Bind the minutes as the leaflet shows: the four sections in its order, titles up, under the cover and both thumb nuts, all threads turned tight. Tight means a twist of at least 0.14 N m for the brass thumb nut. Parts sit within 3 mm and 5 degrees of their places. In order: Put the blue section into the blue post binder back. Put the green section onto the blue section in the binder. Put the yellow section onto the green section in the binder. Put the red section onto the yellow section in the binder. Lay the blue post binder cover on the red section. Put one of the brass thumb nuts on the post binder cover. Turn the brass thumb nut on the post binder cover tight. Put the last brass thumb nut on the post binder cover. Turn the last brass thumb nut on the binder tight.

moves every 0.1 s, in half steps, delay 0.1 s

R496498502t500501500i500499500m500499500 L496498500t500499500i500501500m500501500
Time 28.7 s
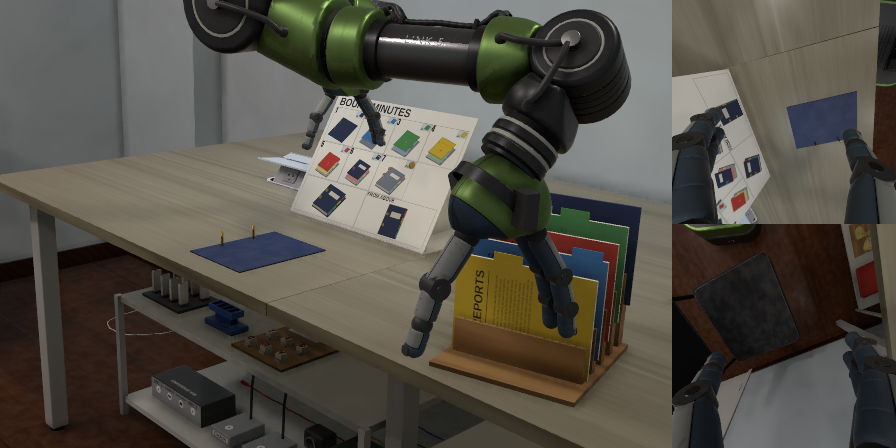C517 R534574431500600500592500539126t500425646i512574647m488574647e477508483 L506580676500600500408500461126t500575645i512426647m488426647e449492649

R497504495498510492500t500509500i500491500m500491500 L502506490500502496500t500491500i500509500m500509500
R499516485495528482500t500512500i500488500m500488500 L514518475503506489500t500488500i500512500m500512500
R500526475493552470500t500511499i500489499m500489499 L525530449505512484500t500489500i500511500m500511500
R501532468493572461500t500510499i500490499m500490499 L535538425508518476500t500489500i500511500m500511500
R501530468496590457500t500511500i500489500m500489500 L536534400508522471500t500489500i500511500m500511500
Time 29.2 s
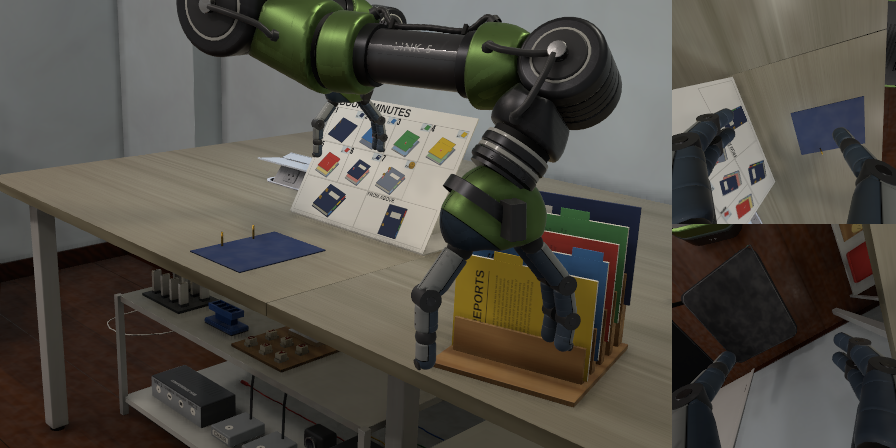C517 R535578428515599494598486513099t500441645i512557646m488557646e474509481 L511585669509600502406509467100t500559646i512442647m488442647e447497644

R500522470499604455500t500512500i500488500m500488500 L531526378507524469500t500489500i500511500m500511500
R495512478506614459500t500512500i500488500m500488500 L521514363507526467500t500489500i500511500m500511500
R493500481512618462500t500512500i500488500m500488500 L511504357507526465500t500489500i500511500m500511500
R486490487519620467500t500512500i500488500m500488500 L501498360508526464500t500489500i500511500m500511500
R483480489524622472500t500512500i500488500m500488500 L495494369507524462500t500489500i500511500m500511500
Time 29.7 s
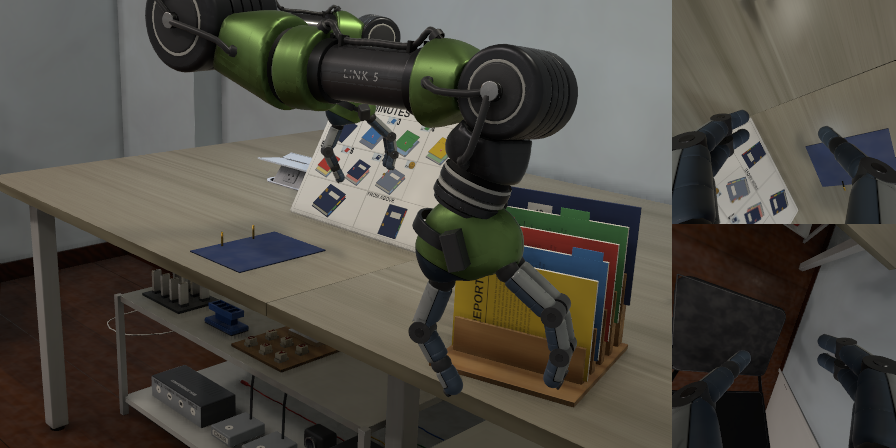C517 R535580423530593480573464442063t500459646i512539647m488539647e466513480 L515587642531595504406531485066t500542646i512459647m488459647e432514627

R477472490527622479500t500512500i500488500m500488500 L491492383506522463500t500489500i500512500m500512500
R471466492532622483500t500512500i500488500m500488500 L490492399505518466500t500488500i500512500m500512500
R467458493536620486500t500512500i500488500m500488500 L492492425503514471500t500488500i500512500m500512500
R461452494537620490500t500512500i500488500m500488500 L495494455t500495499i500504499m500504499
R453446493541618492500t500506500i500495500m500495500 Lt500484495i500513497m500513497
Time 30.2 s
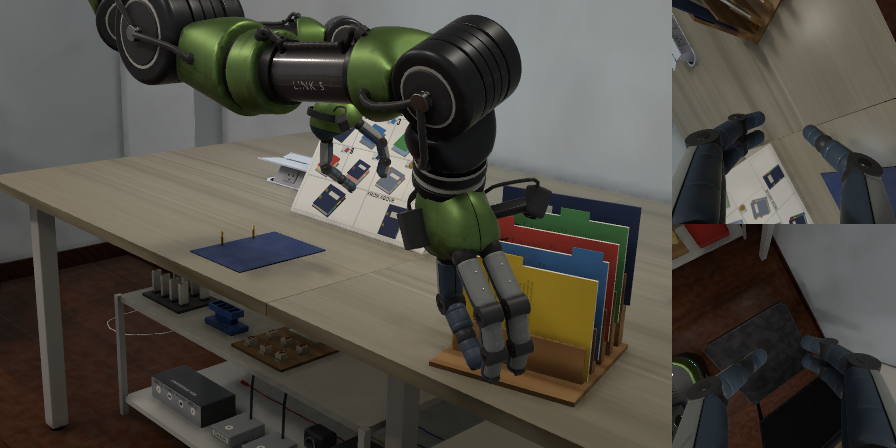C517 R531574421524594477509475404031t500476646i512523647m488523647e459516479 L514586626549587503413549495037t500527646i512473647m488473647e416523619

R449442493543618496500t500510497i500493498m500493498 Lt500495499i500503499m500503499
R446438492546618497500t500504500i500496500m500496500 Lt500487496i500510498m500510498
R446434492546618497500t500508497i500494498m500494498 L498500501t500503502i500499501m500499501
R446434492545614495500t500517492i500486495m500486495 Lt500505502i500498501m500498501
R450434490544606493500t500502500i500498500m500498500
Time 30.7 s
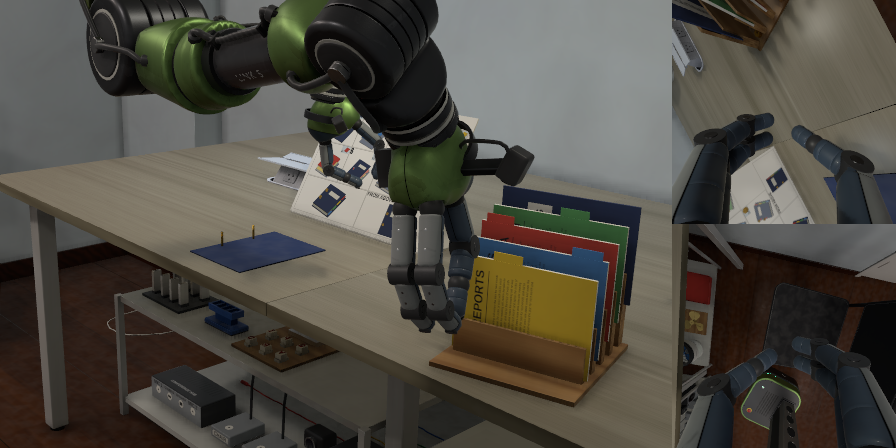C517 R520561419513599493430504429001t500493640i512511643m488511643e450519480 L514586625550587502413550495026t500522645i512479646m488479646e416523618

R457438491538596491500t500507498i500493499m500493499 Li500498501m500498501
R464442492536582490500t500491505i500506503m500506503
R474456493526562493500t500492503
hold
hold
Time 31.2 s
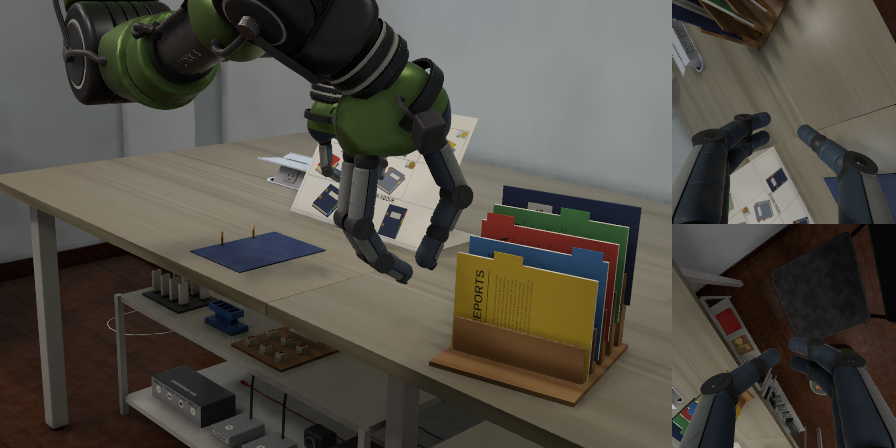C517 R514553418517598505407518469014t500484645i512515646m488515646e445521481 L514586625550587502413550495029t500524645i512477647m488477647e416523618

R496494500502506499500t500498501
Rt500499501
R496498502
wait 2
R496498502
R495498503 L495498503
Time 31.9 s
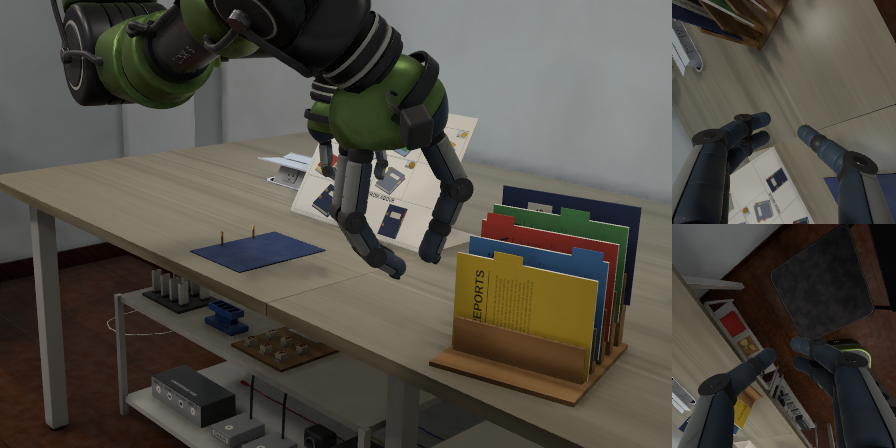C517 R514552418518598505406519472016t500483646i512516646m488516646e444522482 L514586625550587502413550495029t500524645i512477647m488477647e416523618

hold
hold
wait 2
B501501504
B503502513
R496496502 L498498501 B505504525
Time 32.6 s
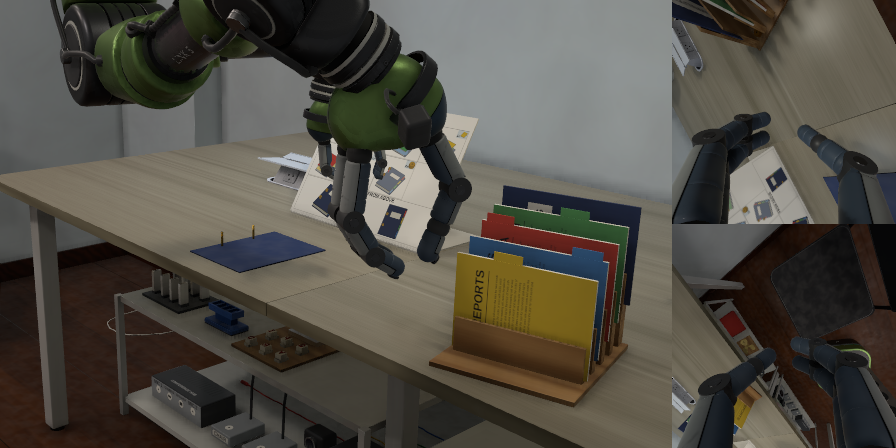C517 R515552419518598506406519471016t500483646i512516646m488516646e446522483 L513586627550587503413550495029t500524645i512477647m488477647e415523619

B508506538
B511508550
B513509560
B514511568
B515512574
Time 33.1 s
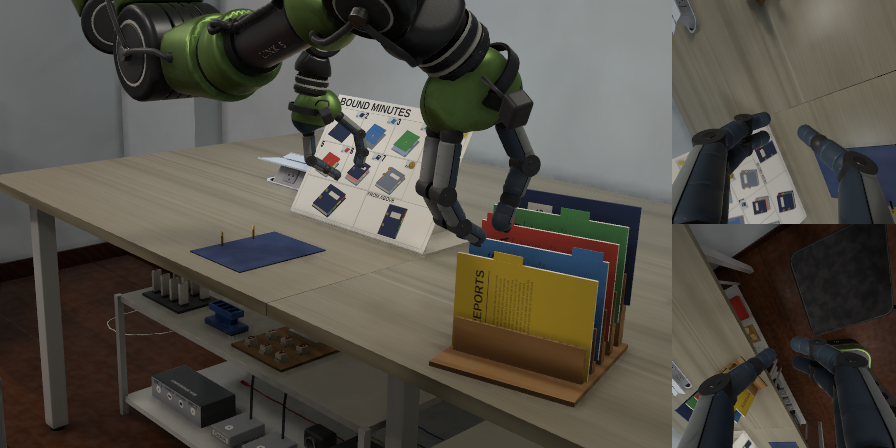C517 R543552454516598509414519453016t500483646i512516646m488516646e462522502 L501586657548587512416550478029t500524645i512477647m488477647e406523630

B516512578
B517512580
R496498500 B517513579
B516513575
B514511569
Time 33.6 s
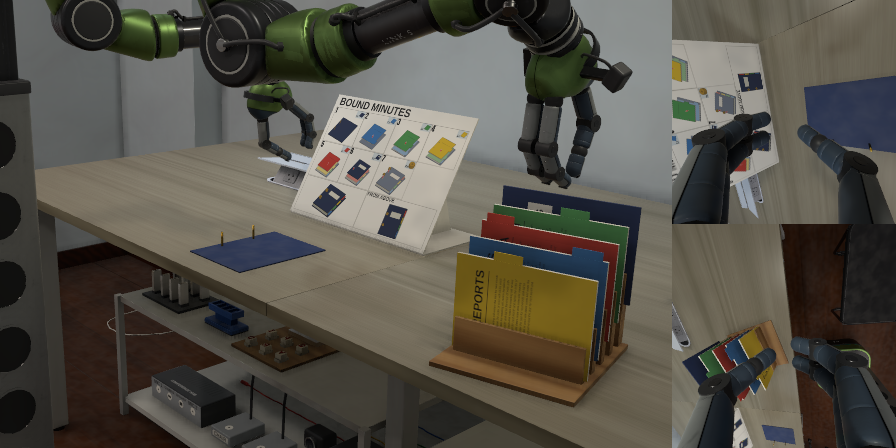C517 R568552506514598513428519433016t500483646i512516646m488516646e478522536 L476586692543587524424550457029t500524645i512477647m488477647e389523643

B513510562
B511508553
B509506542
B506504529
B503503516
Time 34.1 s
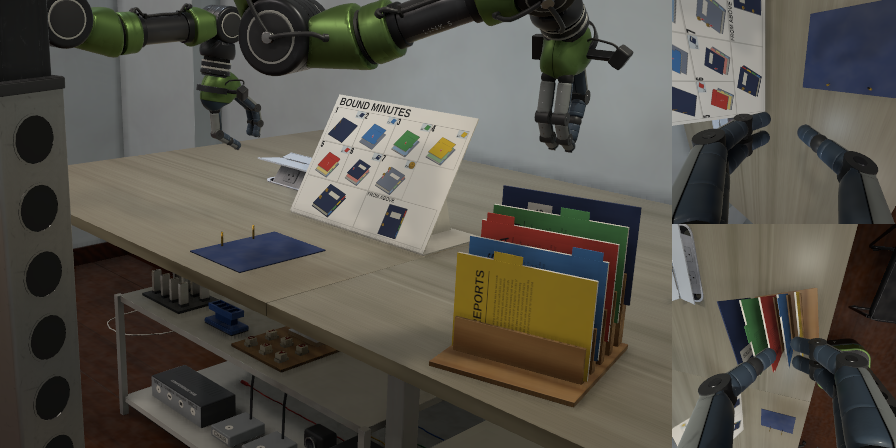C517 R578552549511598515443518420016t500483646i512516646m488516646e484522558 L451586714538587532434550443029t500524645i512477647m488477647e377523648

hold
hold
hold
hold
hold
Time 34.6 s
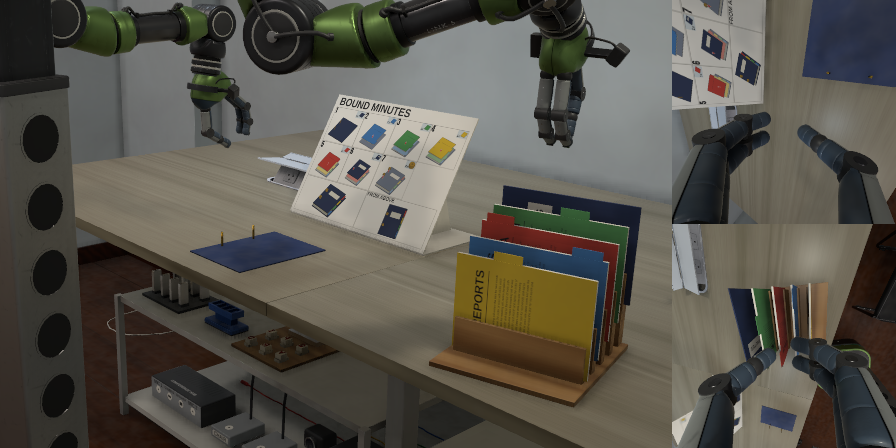C517 R578552553511598515444519419016t500483646i512516646m488516646e484522559 L449586715537587533435550442029t500524645i512477647m488477647e376523648

hold
hold
hold
hold
hold
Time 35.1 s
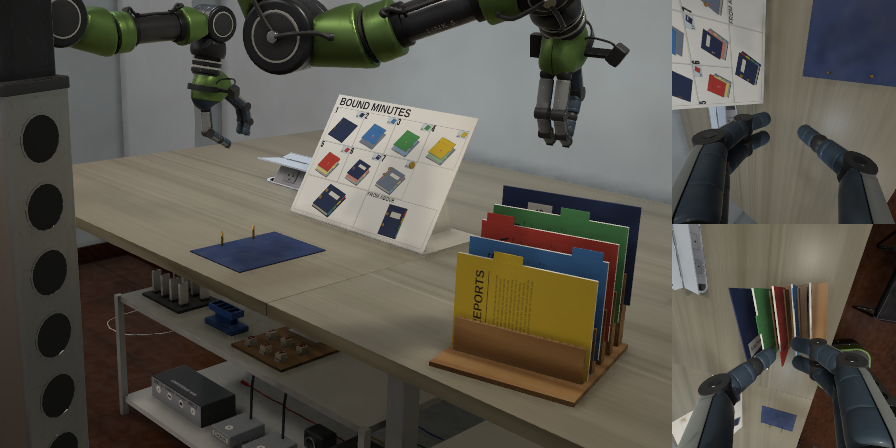C517 R578552553511598515444519419016t500483646i512516646m488516646e484522559 L449586715537587533435550442029t500524645i512477647m488477647e376523648

R497506499e500508500 L497506499e501508502
R497520499e500522500 L498522501e501522502
R496538502e500540500 L498540501e501538502
R497556499e500552500 L497556499e501550502
R497566499e498558501 L497566499e501556502
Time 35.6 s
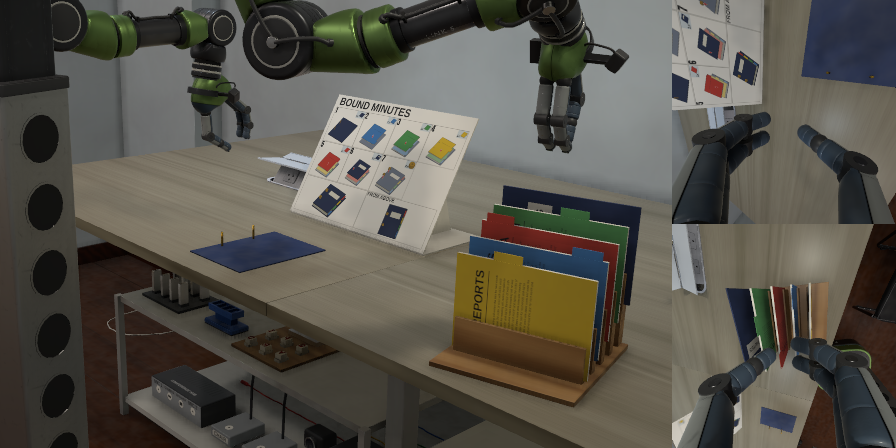C517 R578557553511598515444519419016t500483646i512516646m488516646e484527559 L449591715537587533435550442029t500524645i512477647m488477647e376528648

R497564499e500558500 L497564499e501558502
R497562499e500558500 L497562499e501558502
R497556499e500558500 L497558499e501558502
R497556499e500558500 L497556499e501558502
R497556499e500558500 L497558499e501558502
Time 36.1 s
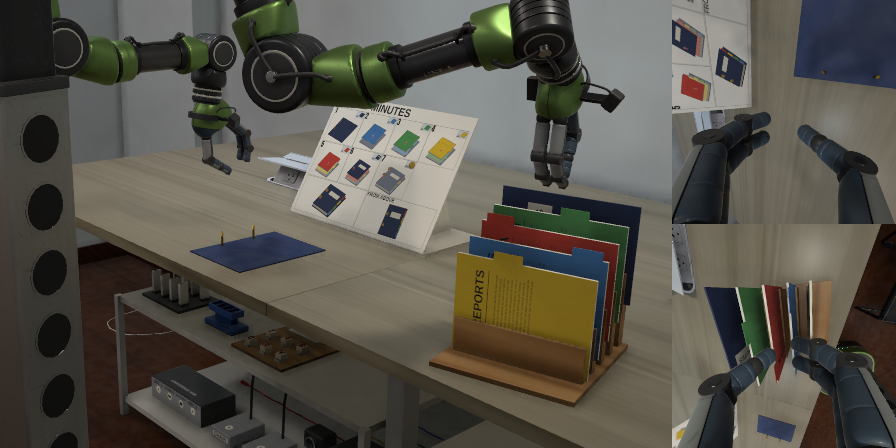C517 R578569553511598515444519419016t500483646i512516646m488516646e484538560 L449602715537587533435550442029t500524645i512477647m488477647e377539648

R497556499e502558499 L497556499e501558502
R497552499e502558499 L497554499e501558502
R497540499e504556498 L497542499e500558500
R497524499 L497526499
hold
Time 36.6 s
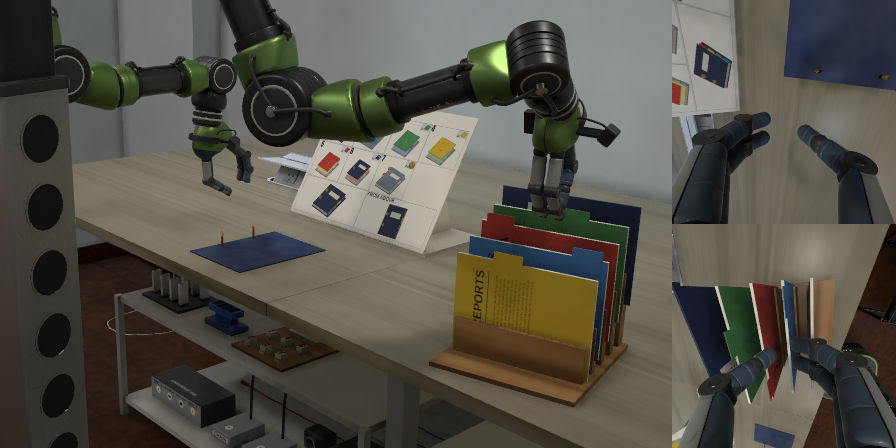C517 R578579553511598515444519419016t500483646i512516646m488516646e484549559 L449613715537587533435550442029t500524645i512477647m488477647e376550648

hold
hold
R503500501
R511500503
R511498503
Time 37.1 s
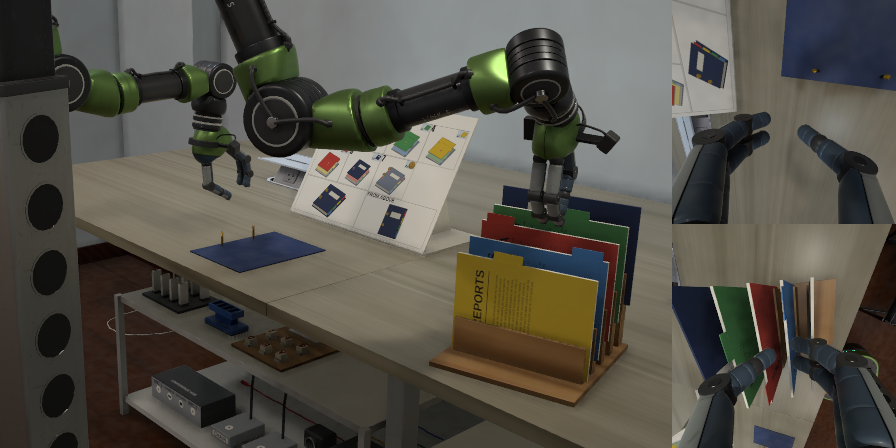C517 R579580553511598515444519419016t500483646i512516646m488516646e485549559 L449614715537587533435550442029t500524645i512477647m488477647e376551648

hold
hold
hold
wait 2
R495518503
R493540504
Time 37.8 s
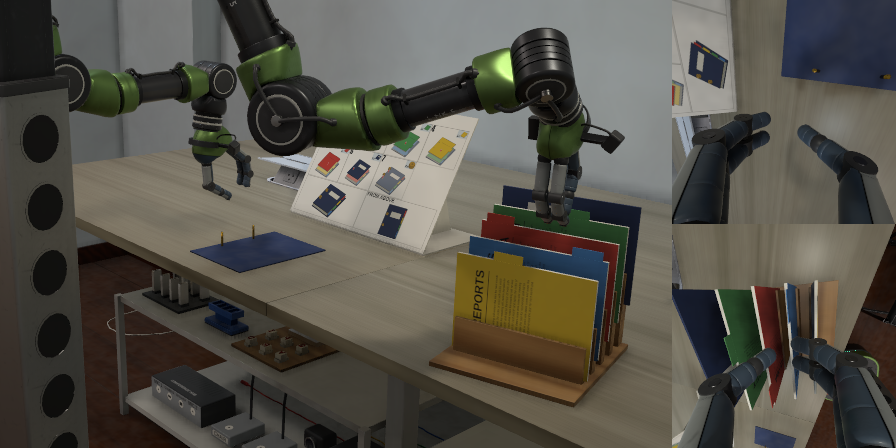C517 R580580553511598515444519419016t500483646i512516646m488516646e485549559 L449614715537587533435550442029t500524645i512477647m488477647e376551648

R491558505
R490564503
R494560501
R496554500
R497544499
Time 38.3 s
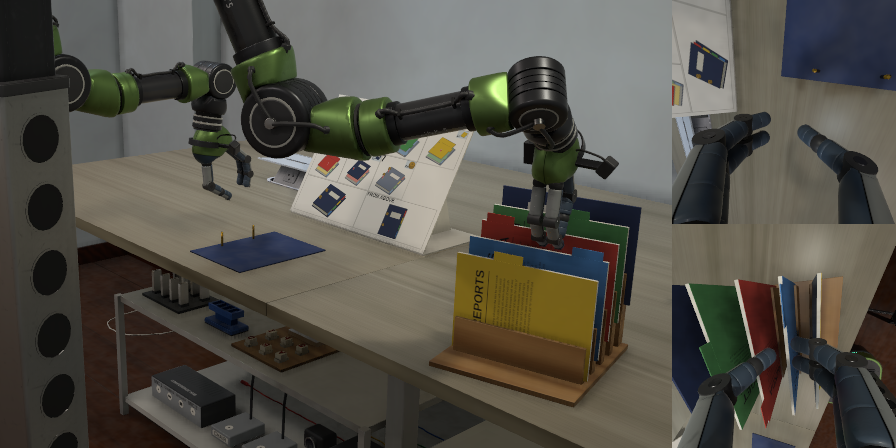C517 R579591554511598515444519419016t500483646i512516646m488516646e483550560 L449614715537587533435550442029t500524645i512477647m488477647e376551648

R496534500
R497522499
hold
hold
hold
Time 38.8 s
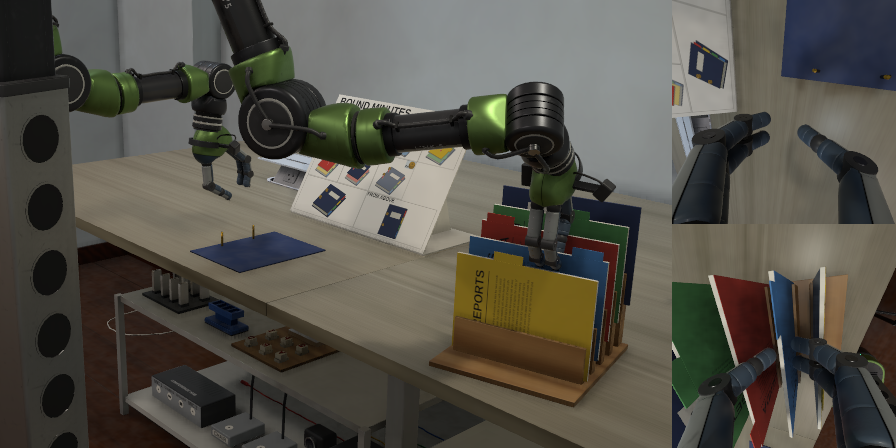C517 R579597554511598515444519419016t500483646i512516646m488516646e482551561 L449614715537587533435550442029t500524645i512477647m488477647e376551648

hold
R497498499498500501500t500506500i500496501m500496501
R497498499496500502500
Rt500506500i500495500m500495500
Rt500506500i500494500m500494500
R497498499498500501500t500506500i500494500m500494500
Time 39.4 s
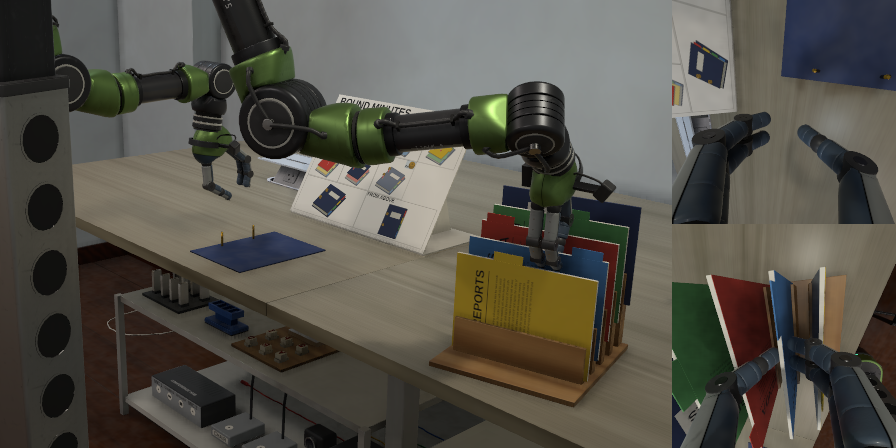C517 R579597554510599514444517419005t500490646i512511647m488511647e482551561 L449614715537587533435550442029t500524645i512477647m488477647e376551648

Rt500501500i500494500m500494500
Rt500507496i500494497m500494497
Rt500520488i500486492m500486492
R498496501t500531480i500479487m500478487
R498482501t500531479i500476486m500476486
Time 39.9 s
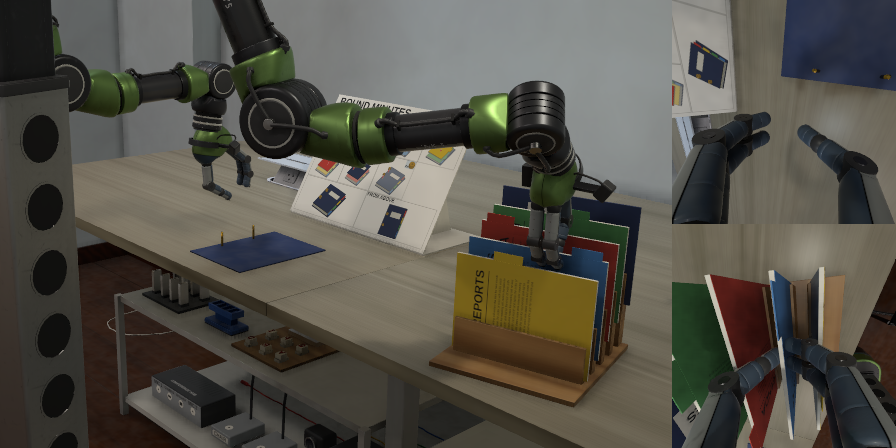C517 R579597554509599513444516419000t500492645i512508646m488508646e482551561 L449614715537587533435550442029t500524645i512477647m488477647e376551648

R498464501500500500500t500530480
R497438499496500502500
R498414501491500505500t500529481
R497384499486500507500
R498362496479500507500
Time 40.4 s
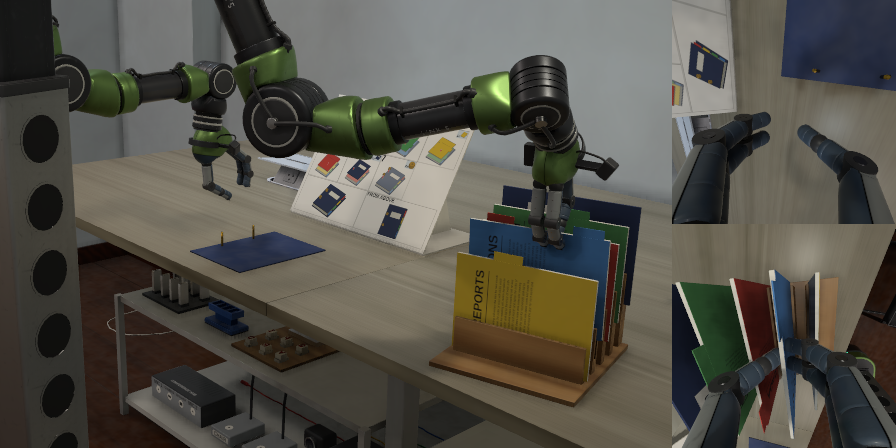C517 R579585554507599509444512418000t500492644i512508646m488508646e485550561 L449614715537587533435550442029t500524645i512477647m488477647e376551648

R491346491473498496500
R479340486468496483500
R465336484465492467500
R452338491462484457500
R440346506459470447500
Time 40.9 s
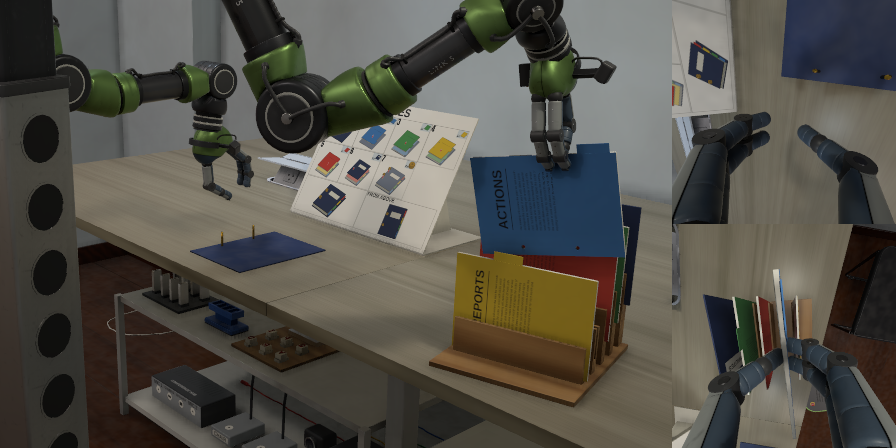C517 R575552552524596486449500414000t500493644i512508646m488509646e486549562 L449614715537587533435550442029t500524645i512477647m488477647e376551648

R438358523455452440500
R443384546456434437500
R454410567458422436500
R465436588463412438500
R472454602468408438500t500527483m500475486
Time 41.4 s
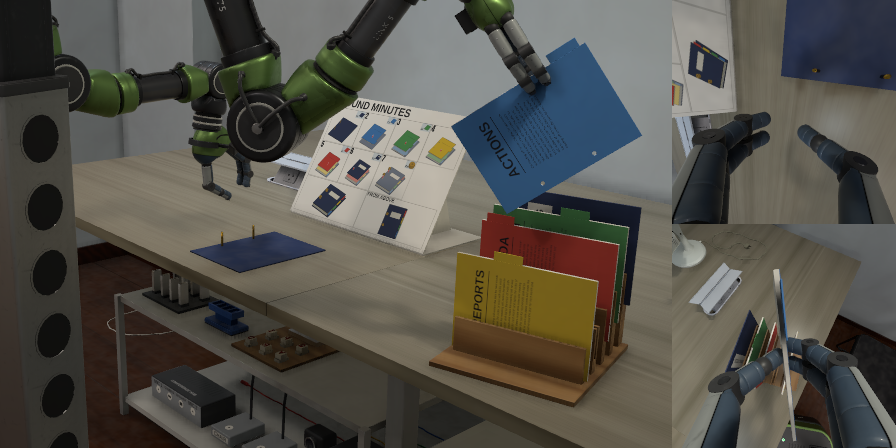C517 R567532561564575482485489402000t500493644i512508646m488509646e474554567 L449614715537587533435550442029t500524645i512477647m488477647e376551648

R473466613471404441500
R471476621475404439500
R465484628478402437500
R459492634484404434500
R450506634485404433500
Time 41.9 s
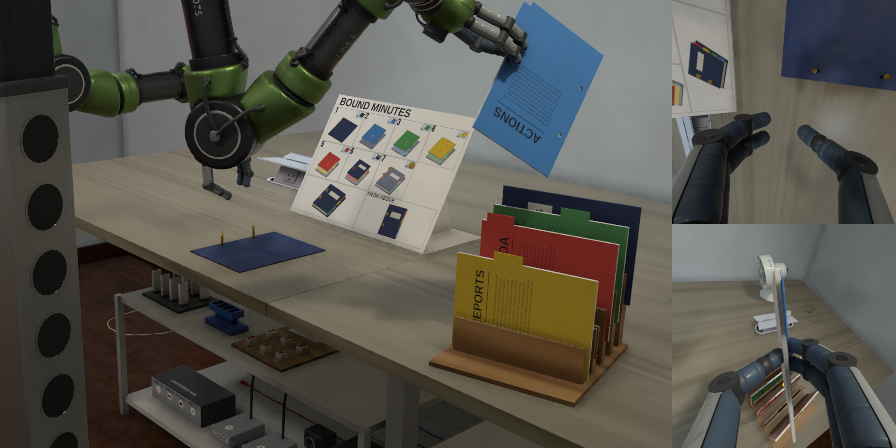C517 R563527586588542522538466414000t500493644i512509646m488508646e459557571 L449614715537587533435550442029t500524645i512477647m488477647e376551648

R442520632488404434500
R432542625489406436500
R426562618491408439500
R419584608492412446500i500475486
R416596598492416450500
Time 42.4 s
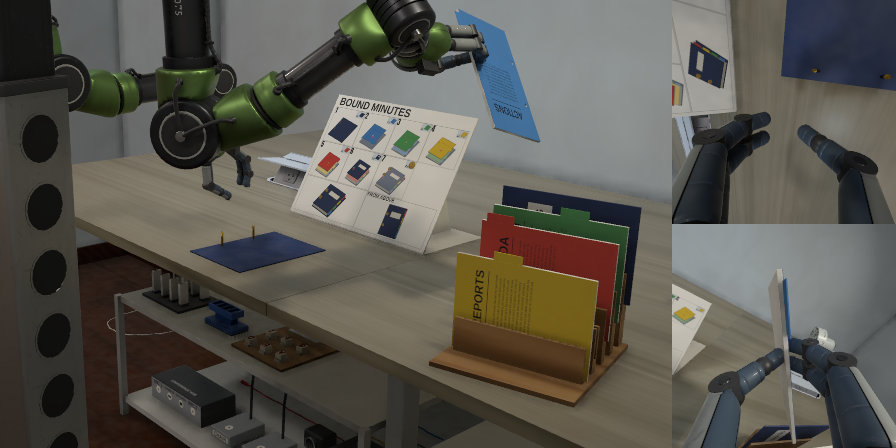C517 R549537614565509575562436455000t500494643i512509646m488508646e447557573 L449614715537587533435550442029t500524645i512477647m488477647e376551648

R413604588493422456500
R411610580494424463500
R407614573496428466500
R405614568498430470500t500526485i500474485
R401614565501434472500
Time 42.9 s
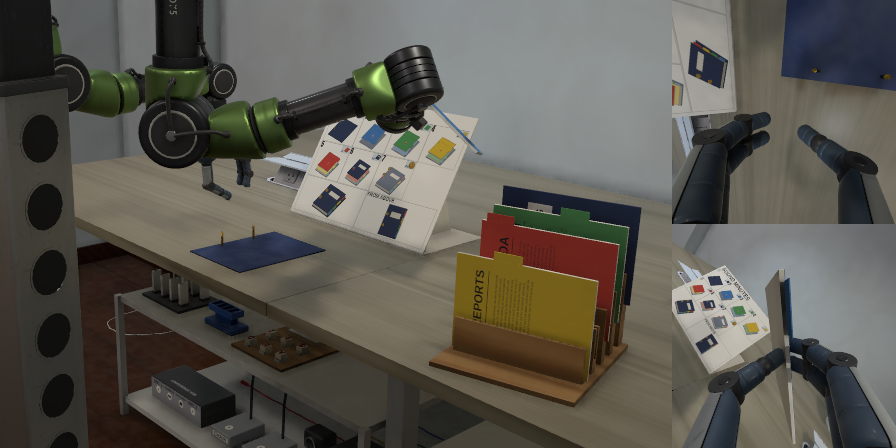C517 R533557629527501596559420485000t500494643i512509647m488508646e444557573 L449614715537587533435550442029t500524645i512477647m488477647e376551648

R399614562502434474500
R396612561504436473500
R394612560506438472500
R394610560509440470500
R392610561512444467500
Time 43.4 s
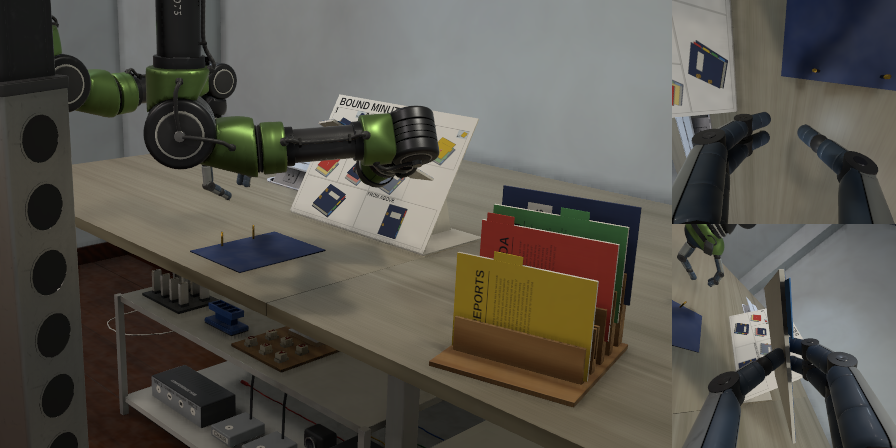C517 R511581643480496598543410505000t500494643i512509647m488508646e445557572 L449614715537587533435550442029t500524645i512477647m488477647e376551648

R392608561514446466500
R392608561515448463500
R394606560515452463500t500525485i500473484m500474485
R395604557515456463500
R402598551514462466500
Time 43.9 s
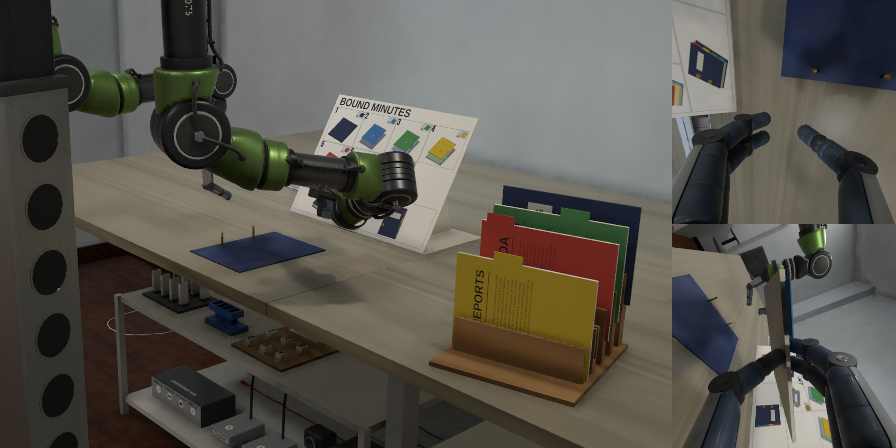C517 R489603655448496585518402506000t500494643i512509647m488508646e449558573 L449614715537587533435550442029t500524645i512477647m488477647e376551648

R410588544512466467500
R423576538510474472500
R434564534508480476500
R449548527505486484500
R460536523503492489500
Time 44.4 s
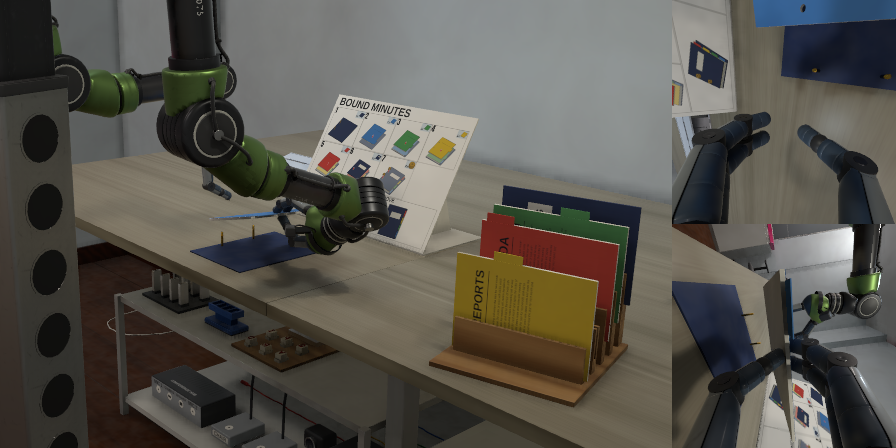C517 R476616662434500575502400502000t500494643i512509647m488508646e452557575 L449614715537587533435550442029t500524645i512477647m488477647e376551648

R473520514
R486510507
hold
R497500499499500498500t500525486
hold
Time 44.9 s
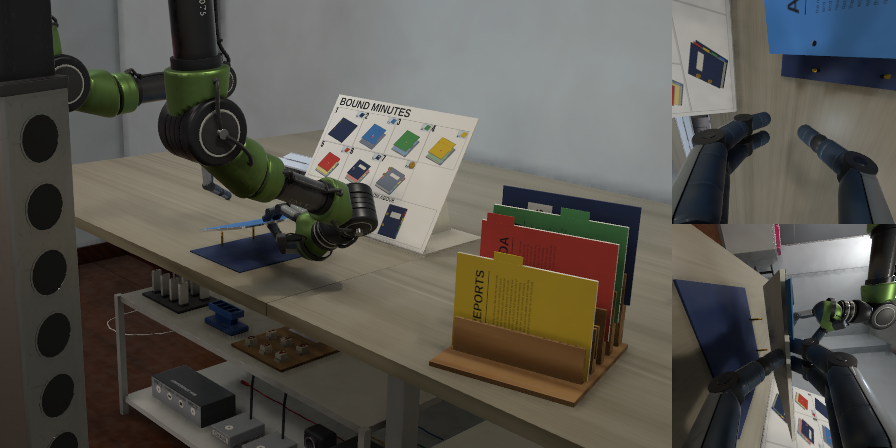C517 R473619664433502574499400502000t500494643i512509647m488508646e452557575 L449614715537587533435550442029t500524645i512477647m488477647e376551648

R499498498
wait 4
R502498499
Rt500524487i500472483m500474484
hold
hold
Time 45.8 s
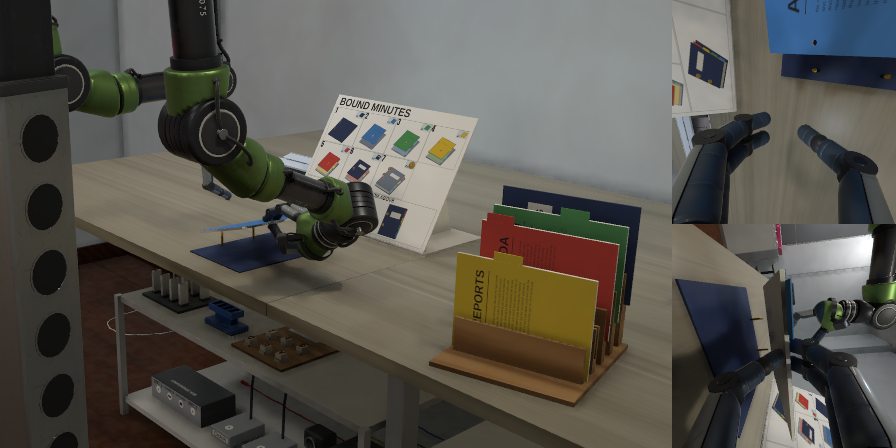C517 R474619664433502574499400502000t500493644i512509647m488508646e452557575 L449614715537587533435550442029t500524645i512477647m488477647e376551648

hold
R488502511503500501500
R476506524
R471508531
R473508530501498502500
R482504521
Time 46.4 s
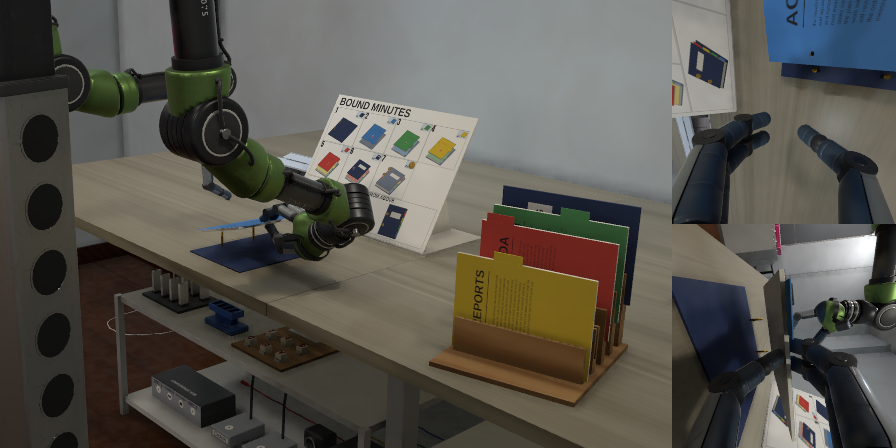C517 R471620667433501574499400501000t500493644i512509647m488508646e453557576 L449614715537587533435550442029t500524645i512477647m488477647e376551648

R490504512
hold
R497502499
hold
R499502498
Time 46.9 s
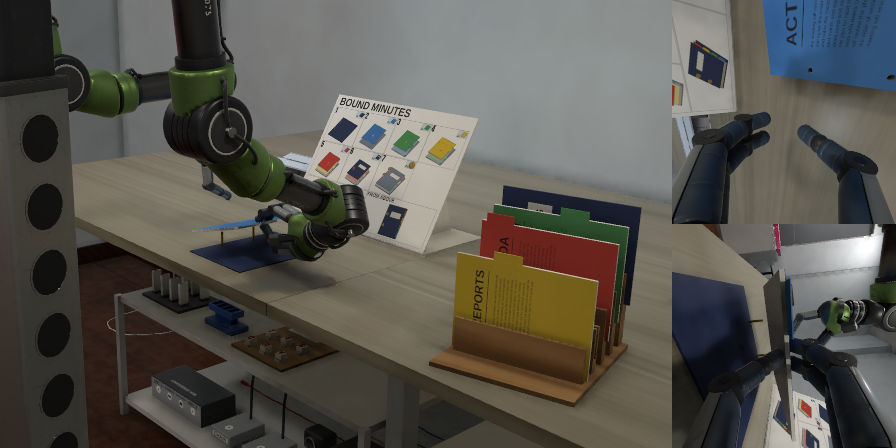C517 R469621669432501574500400501000t500493644i512509647m488508646e454557577 L449614715537587533435550442029t500524645i512477647m488477647e376551648

hold
hold
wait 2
R497502499t500523488i500472482m500473484
R496506497
R496510497
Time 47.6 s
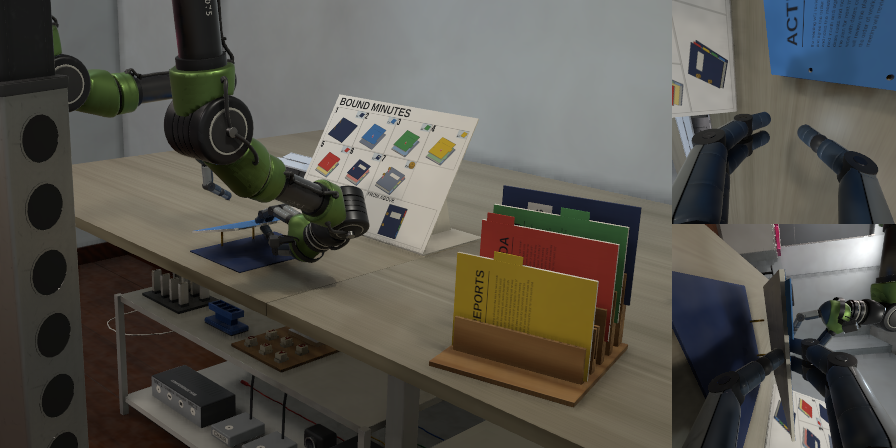C517 R469622669432501574500400501000t500493644i512509646m488508646e454557578 L449614715537587533435550442029t500524645i512477647m488477647e376551648

R499508498
R501506497
R503504496
R502504499
R501502502
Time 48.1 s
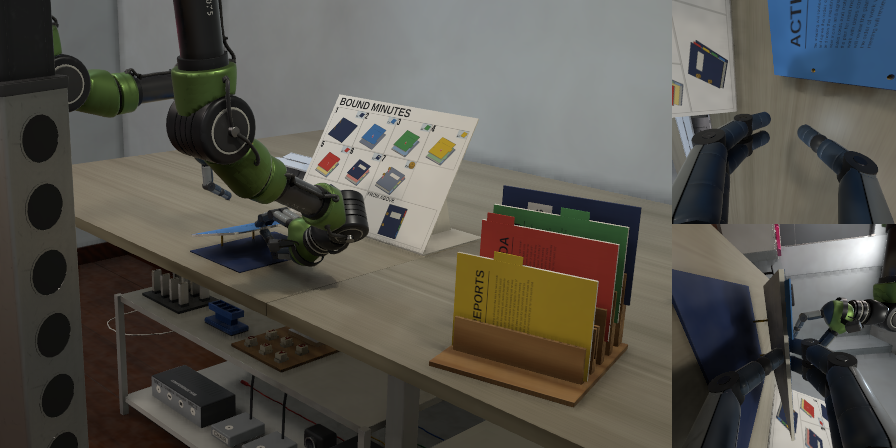C517 R469623669432501574500400501000t500493644i512508646m488508646e455557578 L449614715537587533435550442029t500524645i512477647m488477647e376551648

R497502504
R494502501
R492502497
R495502494
R497502495
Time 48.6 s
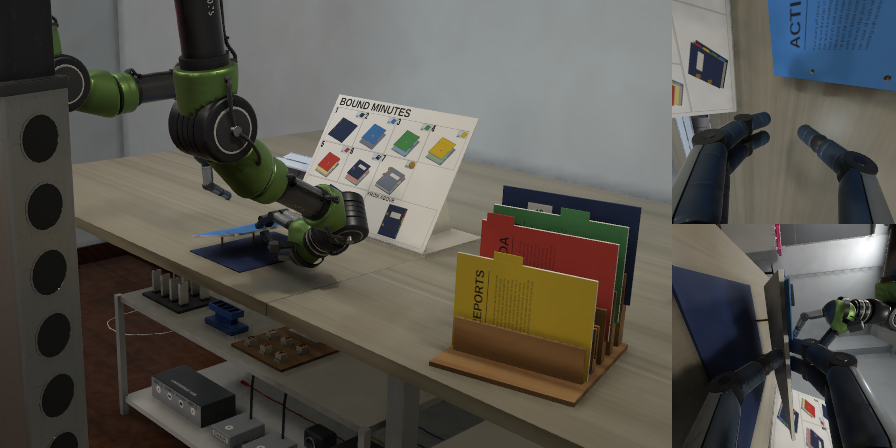C517 R469624669432501574500400501000t500493644i512508646m488508646e455557579 L449614715537587533435550442029t500524645i512477647m488477647e376551648

R501502497499500498500
R500506500494500492500
R498508501486500487500
R498512501480500479500
R498512501475500474500
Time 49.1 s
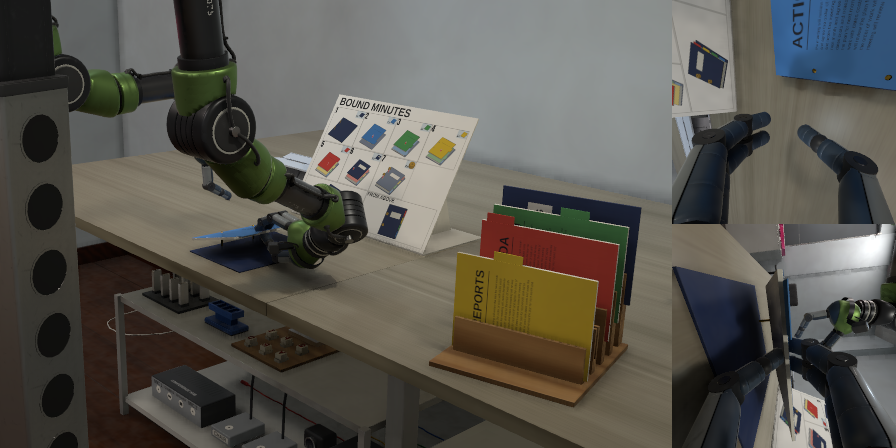C517 R469626669433509573494400507000t500493644i512508646m488508646e454557578 L449614715537587533435550442029t500524645i512477647m488477647e376551648

R498514501473500474500
R497514499470500473500
R497514499470500473500
R499514498470500473500
R499514498471500470500
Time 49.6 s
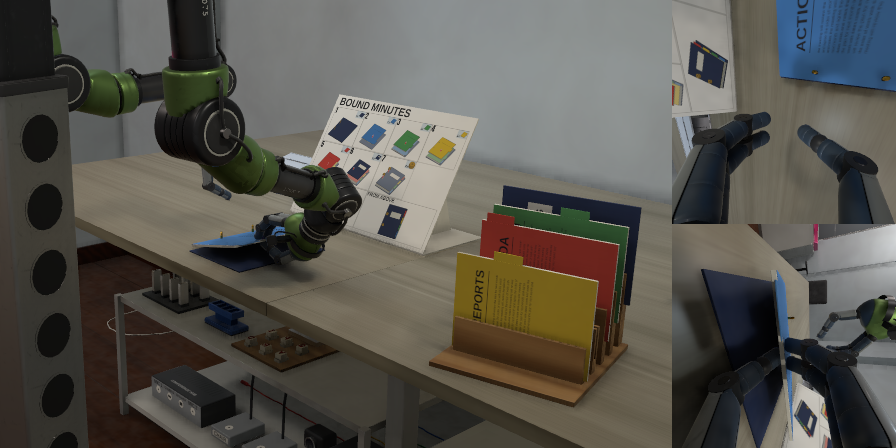C517 R469629669436532570478405524000t500491645i512507645m488507646e450557574 L449614715537587533435550442029t500524645i512477647m488477647e376551648

R500514500472500472500t500526486
R500510500480500479500
Rt500528484i500475485m500476485
hold
R499500498
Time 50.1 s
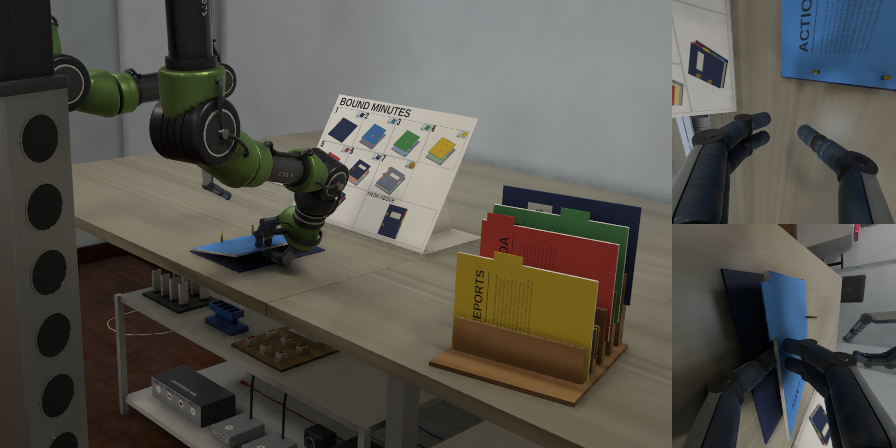C517 R469632669442551564466414537000t500490646i512506645m488506645e450557574 L449614715537587533435550442029t500524645i512477647m488477647e376551648

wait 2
R499498498t500516493i500487494m500487494
R501498497t500499500i500499500m500499500
R503498494t500499500i500501500m500501500
R508498489t500498500i500503500m500503500
R513498482t500498499i500504500m500504500
R519498476t500495499i500507500m500507500
